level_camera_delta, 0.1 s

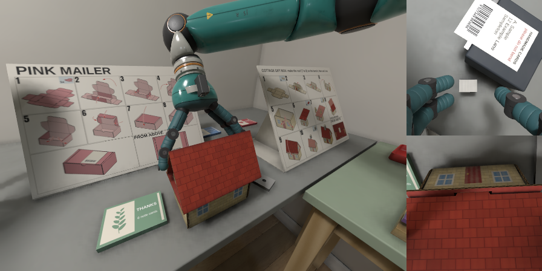R 9 141 224, 22 87 -44, 89 1 46, 126, tips 0 -85 140, 12 84 141, -12 86 140. L -475 131 174, -27 93 -24, -83 -9 55, 46, tips 0 32 146, 12 -31 147, -12 -31 147. Base. Head -27 25. Camera 1049, 0 42 91, 100 0 0

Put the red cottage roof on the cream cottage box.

R500500500t500510505i500496502m500490504 L500500500500500500501t500500500i500500500m500499500 B500500500 E500500
